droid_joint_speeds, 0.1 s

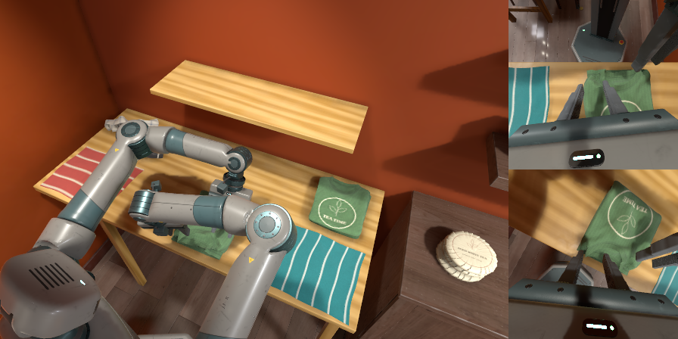R joints 113 -7 -90 114 -89 82 83, 404 178 81, 29 10 -95, 62 -77 11, 46. L joints 103 27 -96 95 128 -92 -85, 505 75 80, -44 -12 -89, -43 90 9, 46. Torso joints 510. Base. Camera 163 -362 983, 51 45 -74, 67 -74 2

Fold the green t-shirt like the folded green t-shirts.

[0.07, -0.36, -0.14, -0.27, -0.08, 0.14, 0.66, 0.64, -0.06, -0.12, -0.03, 0.00, 0.00, -0.05, 0.03, 0.64, 0.000, 0.000, 0.000, 0.00]
